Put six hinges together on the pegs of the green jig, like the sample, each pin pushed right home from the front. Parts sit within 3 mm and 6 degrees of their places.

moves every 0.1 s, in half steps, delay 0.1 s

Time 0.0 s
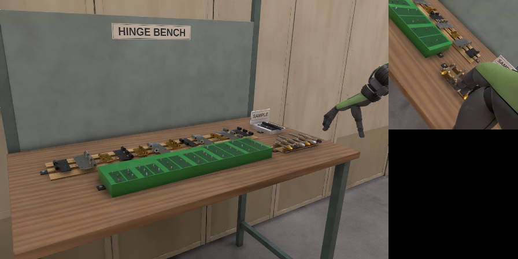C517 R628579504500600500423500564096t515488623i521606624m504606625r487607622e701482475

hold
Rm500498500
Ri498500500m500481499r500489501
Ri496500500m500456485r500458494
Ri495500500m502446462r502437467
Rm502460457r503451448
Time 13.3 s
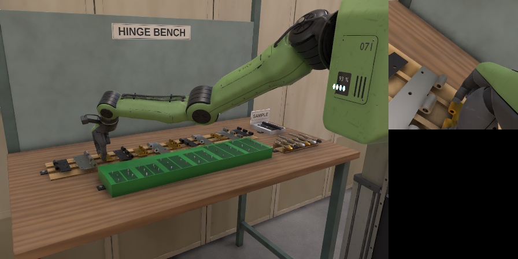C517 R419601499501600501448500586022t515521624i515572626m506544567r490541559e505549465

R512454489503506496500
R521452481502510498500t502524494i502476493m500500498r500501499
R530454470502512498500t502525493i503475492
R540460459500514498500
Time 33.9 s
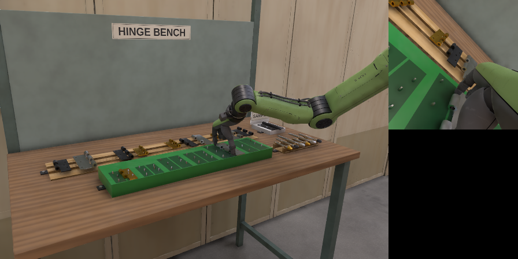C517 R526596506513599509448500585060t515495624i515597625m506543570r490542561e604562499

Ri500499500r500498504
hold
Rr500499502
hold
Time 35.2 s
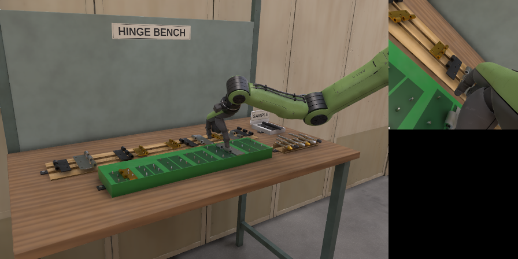C517 R517589507512599508444500583057t515497624i515596625m506543574r490540566e598558497

R434492513495488507500
R434494511495488509500
R438496510495488509500
R440498508495488507500
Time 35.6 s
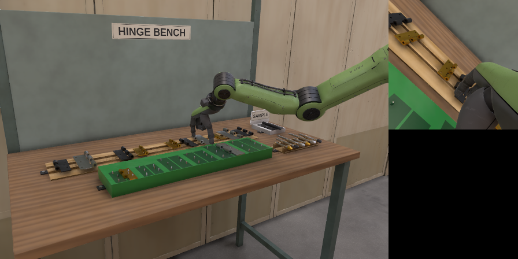C517 R504588510506600504437501578057t515497624i515596625m506543574r490540566e590552492

R445502507497486510500
R449504503497488510500
R469504502497492506500
hold
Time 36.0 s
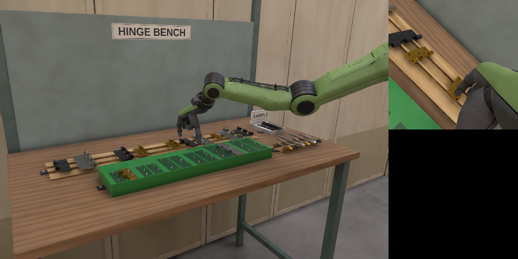C517 R494589510502600502431500573057t515497624i515596625m506543574r490540566e584547489

hold
hold
B501500499
B506500489
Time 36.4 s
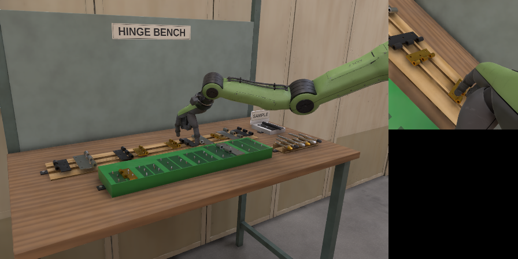C517 R494589510501600502431499572057t515497624i515596625m506543574r490540566e584547489

B514500472
R498500502 B524499453
R497502504500500500500 B530498441
B533498438
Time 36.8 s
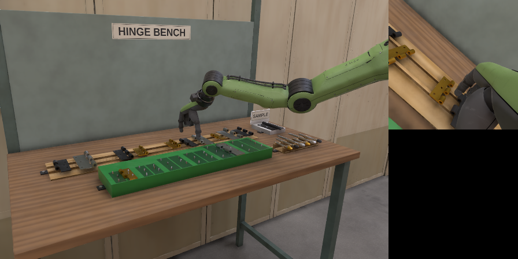C517 R497588529501600502440499580057t515497624i515596625m506543574r490540566e585547497

B530498444
B523499456
R502498498 B513500475
R503496496
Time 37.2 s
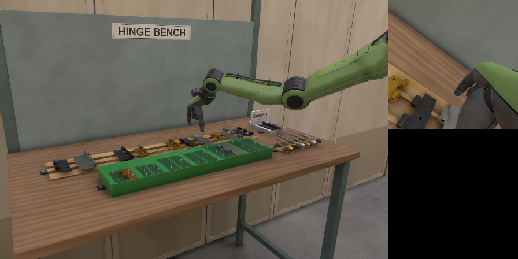C517 R502589550502600502451499587057t515497624i515596625m506543574r490540566e585547506

hold
hold
hold
hold
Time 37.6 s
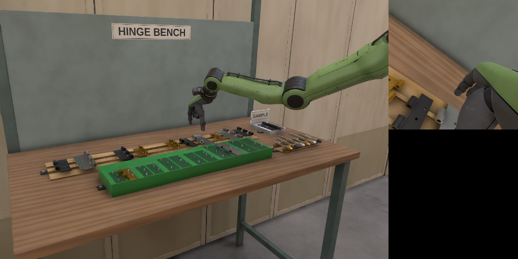C517 R502589549501600502451499587057t515497624i515596625m506543574r490540566e585547506

R502516502
R504530503
R506538501498500500500
R504534501
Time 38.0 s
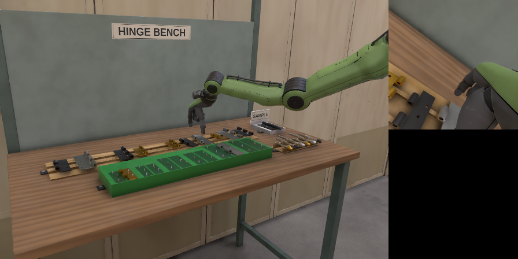C517 R503594550502600501451500587057t515497624i515596625m506543574r490540566e586548506

R502532500
R502530500
R502526500500500502500
R502522500
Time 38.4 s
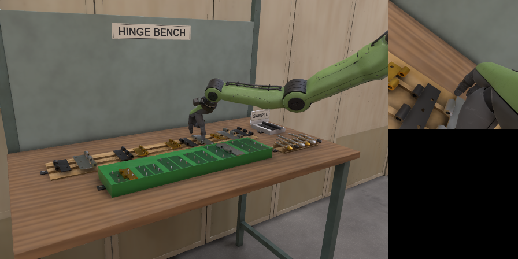C517 R503600550501600501451500587057t515497624i515596625m506543574r490540566e586550505

R500518500500500502500
R500514500
R500508500
hold
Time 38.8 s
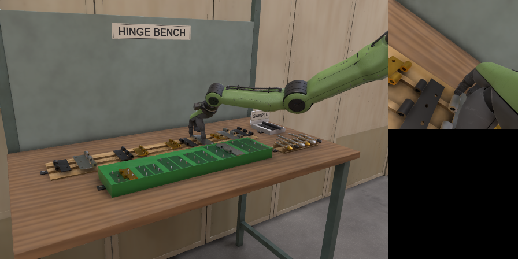C517 R503603550500600500451500587057t515497624i515596625m506543574r490540566e586550505

hold
Rt500504500i500496500
Rt500512500i500488500
Rt500512500i500488500
Rt500511500i500489500
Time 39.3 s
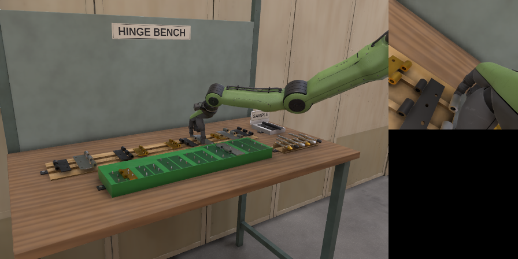C517 R503603550500600500451500587046t515505624i515588625m506543574r490540566e586550505

Rt500506500i500494500
Rt501520499i502480499m500500498r500500498
Rt502534496i503467496m500500497r500500497
Rt502537494i503464494m500500497r500500497
Rt503539493i503463493m500500497r500500497
Rm500500497r500500497
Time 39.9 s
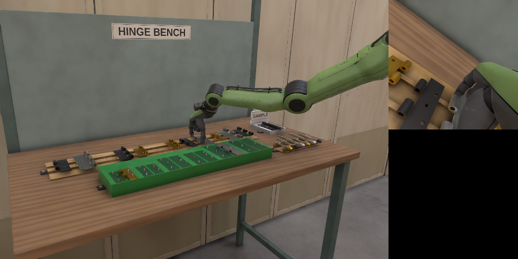C517 R503603550500600500451500587043t515506624i516586625m506543571r490540563e586550505

Rt503538493m500500497r500500497
Rm500500497r500500497
hold
R498498500m500500497r500501497
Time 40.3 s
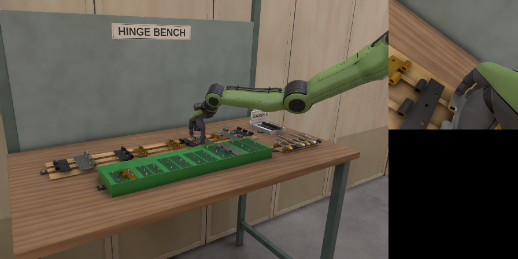C517 R503603550500600500451500587043t515507624i516587626m506544567r490540559e586550505

R498488500
R498476498
R501466496500502498500m500501498r500501499
R505458491503502496500
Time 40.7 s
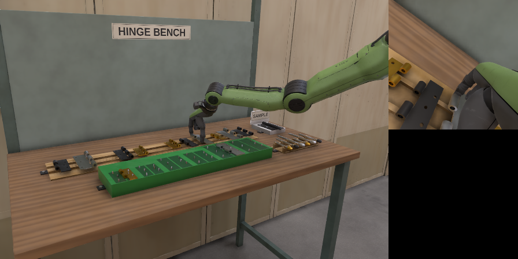C517 R503600550500600501451500587043t515507624i516587626m506544564r490541557e586550505

R511450481503500496500
R518448470505500495500r500501499
R526452457505498495500
R533458446505498495500
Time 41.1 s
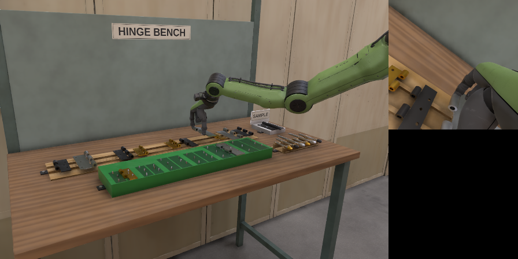C517 R506590546503600503451499587044t515507624i516587626m506545563r490542556e590552507

R540468441505498495500
R546478442503498494500
R548488446503500494500
R549496448501500494500t504538493
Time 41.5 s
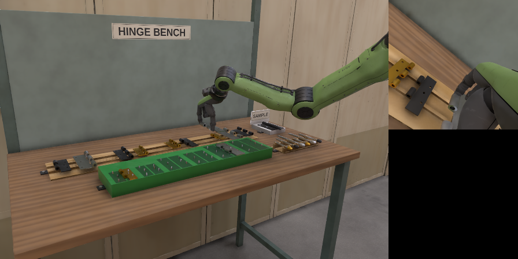C517 R515584534506600506450497587044t515507624i516587626m506545563r490543555e597558508

R549504452501498494500
R548508456501498494500
R550512460
R547514462501500496500
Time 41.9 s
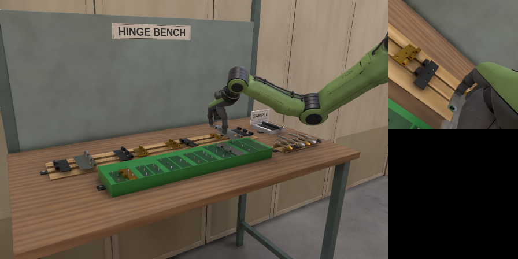C517 R525585525509599508449498586044t516507625i516587626m506545563r490543555e604563508

R547516464
R542514469499498496500
R527510479
hold
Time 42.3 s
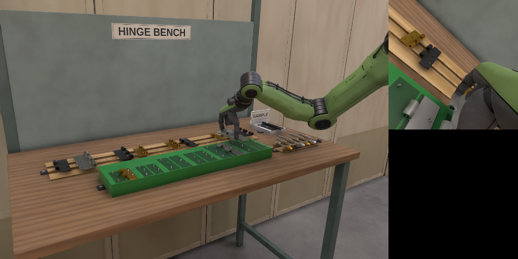C517 R534588519511599508449499586044t516507625i516587626m506545563r490543555e611566508

hold
hold
B499500500
R500498500500500500500 B490500500
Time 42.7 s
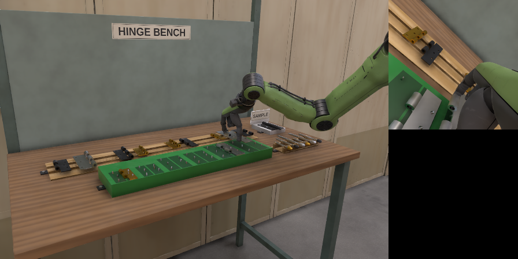C517 R535589518511599508449499586044t516507625i516587626m506545563r490543555e611567508

B476500501
B465500504
B464500507
B474500506
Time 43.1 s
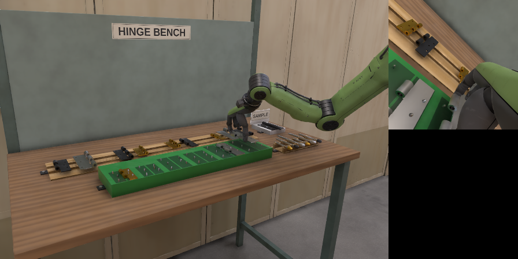C517 R545589520512599508449499586044t517507625i516587626m506545563r490543555e623567510

B489500505
hold
hold
hold
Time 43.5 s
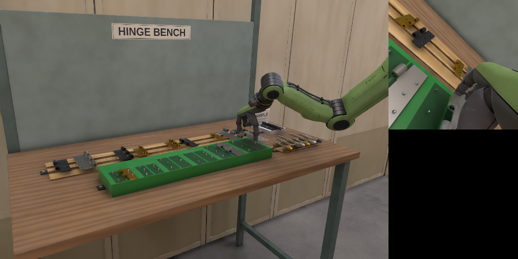C517 R548589518511599508448499585044t517507625i516587626m506545563r490543555e624567510

hold
hold
hold
hold
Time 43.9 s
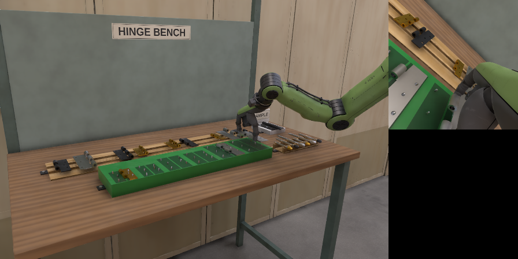C517 R549589519511599508448499585044t517507625i516587626m506545563r490543555e625567510

hold
hold
R506508503
R509520505500500498500
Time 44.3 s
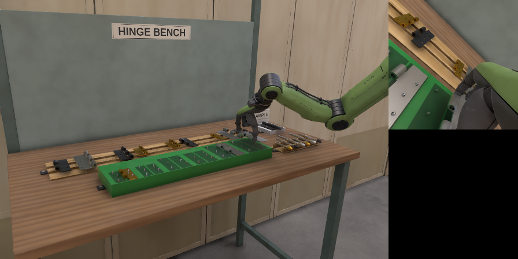C517 R549589519511599508448499585044t517507625i516587626m506545563r490543555e625567510

R511524508501500496500
R509518505
R506508503
hold
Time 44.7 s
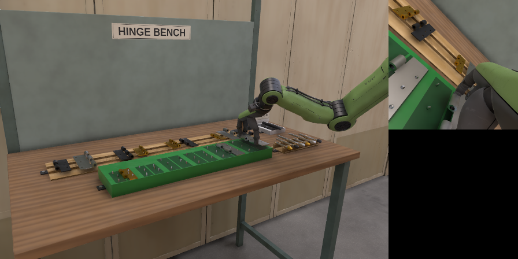C517 R551593520513599508448500586044t517507625i516587626m506545563r490543555e627567510

R500498500500500500500
hold
hold
R502500498
hold
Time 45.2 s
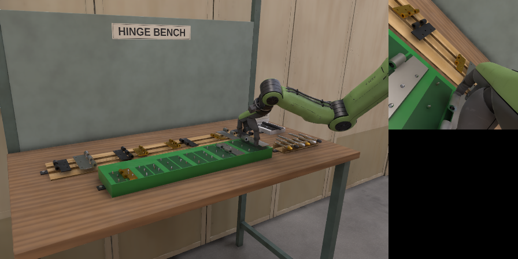C517 R551593521513599509448499586044t517507625i516587626m506545563r490543555e627567510

R500504498
R500506500
R500506500
R500506500
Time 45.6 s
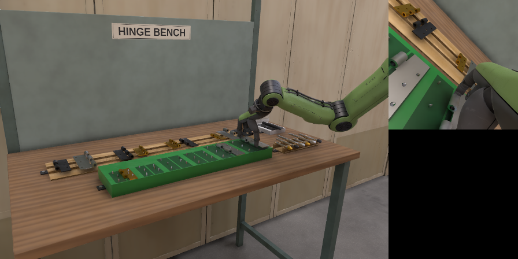C517 R551595520513599508448500586044t517507625i516587626m506545563r490543555e628568510

R500506500500500502500
R502506500
hold
R500500498
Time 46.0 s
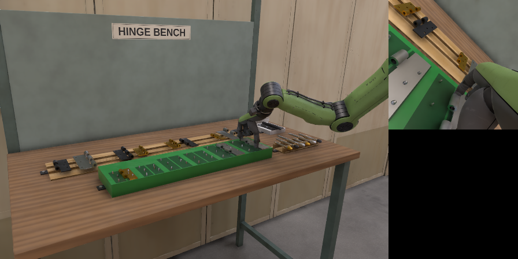C517 R551596521512599508448499586044t517507625i516587626m506545563r490543555e629568510

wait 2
Rt501529496i501471496
Rt500510500i500490500
Rt500499500i500501500
Rt500498500i501502500
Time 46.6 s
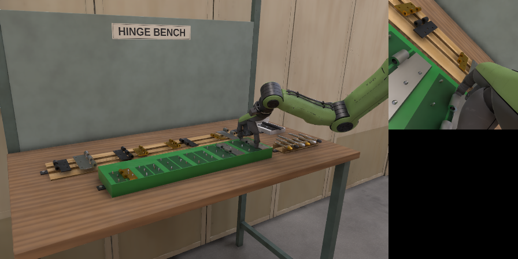C517 R551596520512599508448500585046t516505624i515588625m506545563r490543555e629568510

Rt501497500i501502500
Rt500497500i500503500
Rt500492500i500508500m500499505r500498505
R500500500t499494500i499507500m500498507r500498507
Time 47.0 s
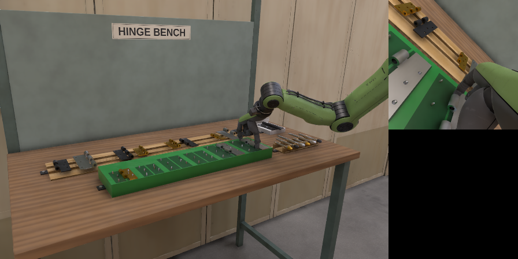C517 R551596520512599508448499586054t516500625i516594625m506544564r490542556e629568510

Ri499503500m500499507r500498508
Rt499500500m500500506r500499505
Rm500501504r500500503
Ri500499500m500501503r500500502
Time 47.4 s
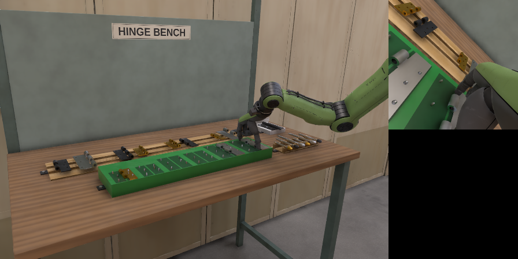C517 R551596520512599508448499585058t515497624i515597625m506543573r490540564e629568510

hold
Rm500500501
hold
R500498500
R502490500500502498500
R502480500t500504500i500496500
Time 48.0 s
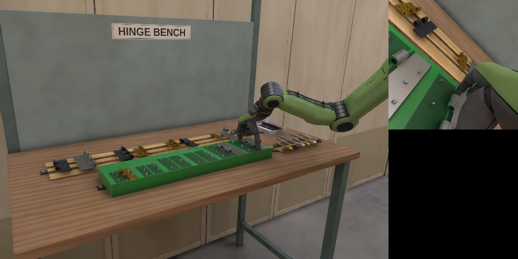C517 R551595521513599508449500586058t515497624i515596625m506544574r490540566e628568510

R494474499502500498500t500512500i500488500
R484474502500496500500i500488500
R468478510t500510500i500491500
R455486518498498502500t500510500i500490500m500500499r500500499
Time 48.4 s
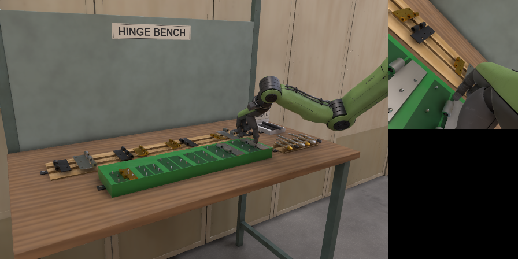C517 R548590521513599509448499585040t515509625i515583626m506544574r490540566e624566510

R444492525497496504500t500501500i500498500m499500500r500500501
R437492530497496504500t501508499i501491499m500500499r500501500
R437490532497494504500t500499500i500503500m500500501r500500501
R437490530497494506500
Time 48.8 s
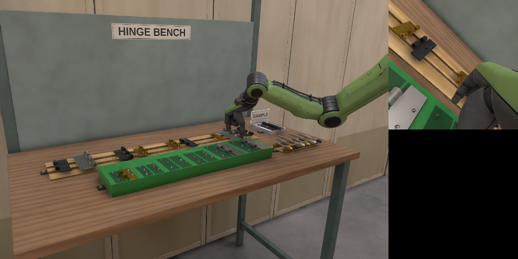C517 R535589527511599507445500584029t515516624i516576625m506544574r490540566e615562508

R437494530497494506500
R437496530497492506500
R440496526497492506500
R442498525497492508500
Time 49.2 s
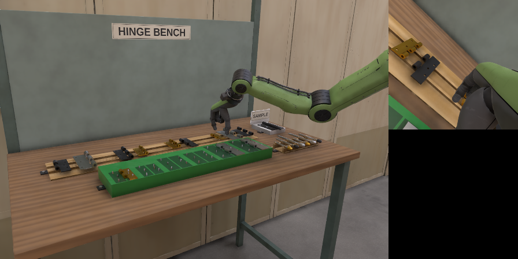C517 R522588533508600505441501581035t515513625i515581626m506544575r490540566e606557505

R444500523497492508500
R445502521497490508500
R447504517497490508500
R452506514497490506500
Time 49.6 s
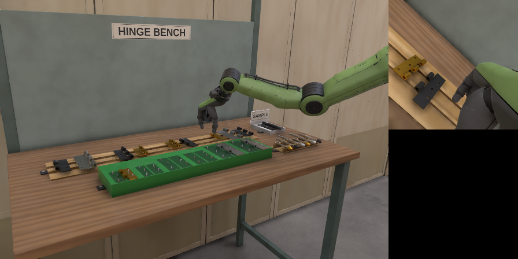C517 R510588537503600503436500577035t515513625i515581626m506544575r490540566e597550502

R471506508
R490502503
R500500500
hold
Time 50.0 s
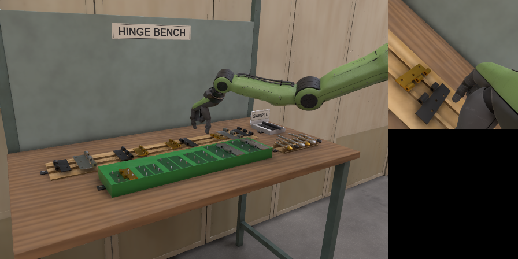C517 R506589538502600502434500575035t515513625i515581626m506544575r490540566e594547501

B500500499
B502500489
B506500472
R501500504 B510500456
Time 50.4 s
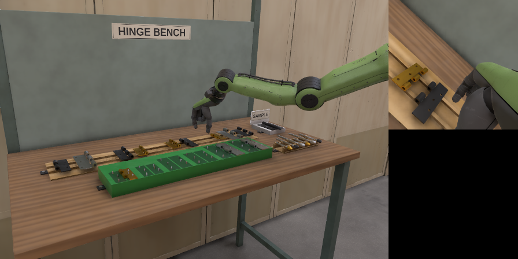C517 R509588543502600502436500577035t515513625i515581626m506544575r490540566e596547504

B511500450
B509500458
R498500498500500502500 B505500476
hold
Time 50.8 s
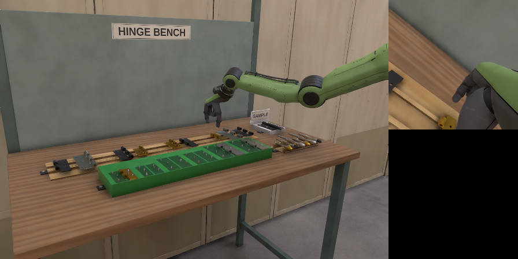C517 R521589563502600502446500584035t515513625i515581626m506544575r490540566e602547513

R501498494
R501498496
hold
hold
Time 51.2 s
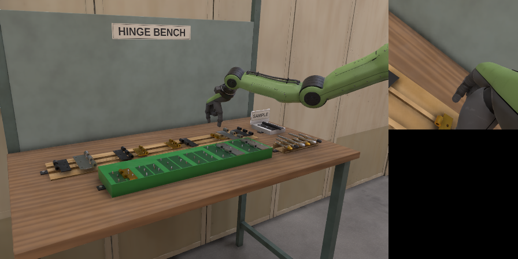C517 R521589562501600502446499584035t515513625i515581626m506544575r490540566e602547512

hold
R502516500
R506532501
R506540503
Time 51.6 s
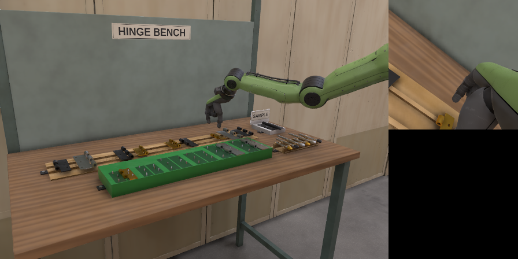C517 R521592562501600502446499584035t515513625i515581626m506544575r490540566e603548512

R504534503498500500500
R504532503
R502528500
R502526500
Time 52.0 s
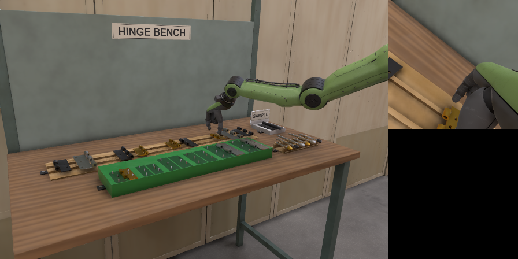C517 R522599562501600501446500584035t515513625i515581626m506544575r490540566e603549511

R500522500500500502500
R500520500
R500516498
R500508498
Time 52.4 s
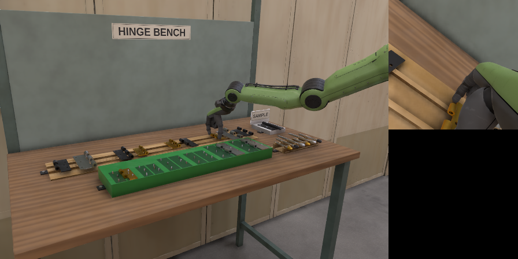C517 R522603562501600500445500584035t515513625i515581626m506544575r490540566e603549511

R500502500500500500500
hold
Rt500509500i500492500
Rt500512500i500488500
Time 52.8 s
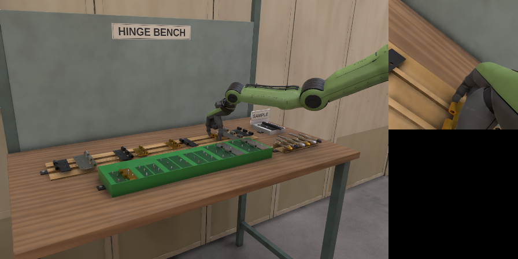C517 R522603562500600500445500584033t515514625i515580626m506544575r490540566e603549511

Rt500512500i500488500
Rt500501500i500494500
Rt501511498i501490498m500500498r500500498
Rt502522495i503480494m500500497r500500497
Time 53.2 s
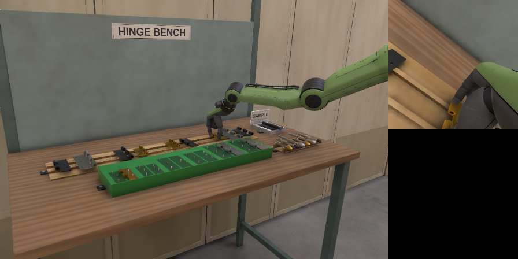C517 R522603562500600500445500584025t515517625i515572626m506544574r490540566e603549511

Rt503530491i504474491m500500497r500500497
R500502500t502530491i503476492m500500497r500500497
Rt503533490i503474491m500500497r500500497
Rt503532491m500500497r500500497
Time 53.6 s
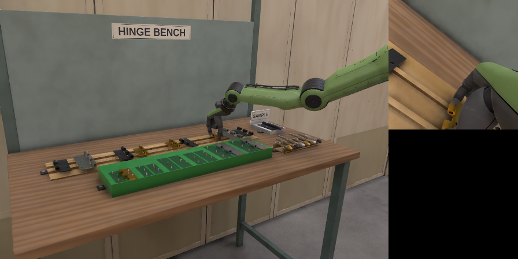C517 R522603562501600500445500584023t515518624i516569625m506544570r490540562e603549511

Rm500500497r500500497
hold
Rm500500497r500501497
R500496502
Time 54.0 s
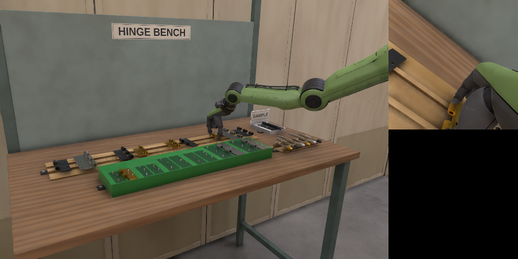C517 R522603562501600500445500584023t515518624i516569625m506544567r490540558e603549511

R500486502m500500497
R500472502502500498500m500501498r500501499
R502464500500502498500
R510458499500508498500
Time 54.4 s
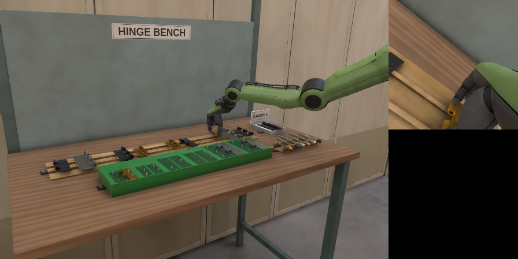C517 R522599562501600501446500584023t515519624i516570625m506544564r490542556e603549512

R522456499498514498500m500501499r500501499
R534456499499518496500
R543458498499522496500
R549464492498526498500
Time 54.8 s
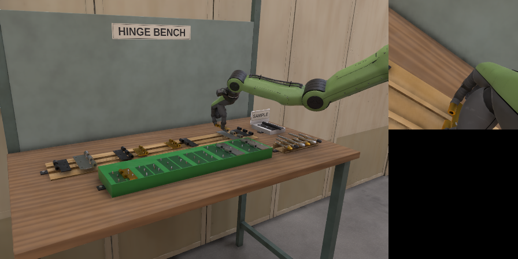C517 R528590562503600500457502590024t515519624i516570625m506545563r490543556e607551514

R554470489498526498500
R554478485500526498500
R556484485500526498500
R557492483501524496500
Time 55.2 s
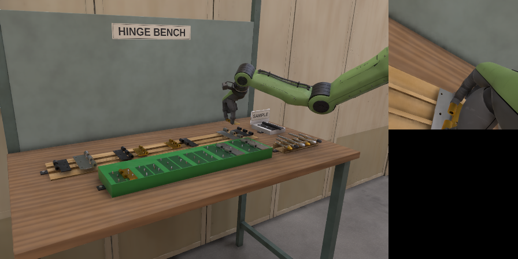C517 R539585559504600499475502597024t515519624i516570625m506545563r490543556e614554518

R555498483501522496500
R553504483502522498500
R553508483502522498500
R550514485502522498500
